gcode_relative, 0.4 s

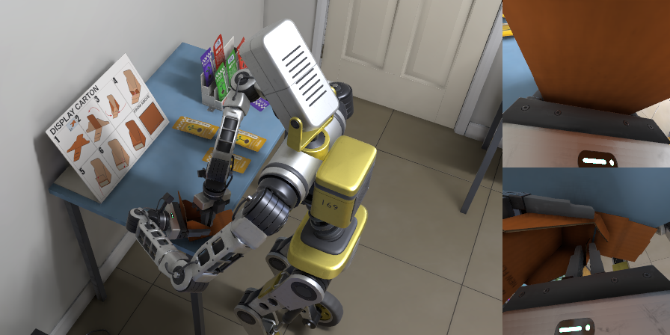R 305 95 798, 6 27 -96, -36 -89 -27, 13. L 324 93 797, -64 -67 -38, -73 69 0, 83. Base. Camera -318 1042 2363, 29 -59 -76, -88 -47 2

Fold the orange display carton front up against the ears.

T1 G91 G1 X-33.4 Y-27.2 Z35.6 A6.2 B7.6 C-11.2 S27.8
T2 G91 G1 X0.0 Y0.0 Z0.0 A0.0 B0.0 C0.0 S80.5
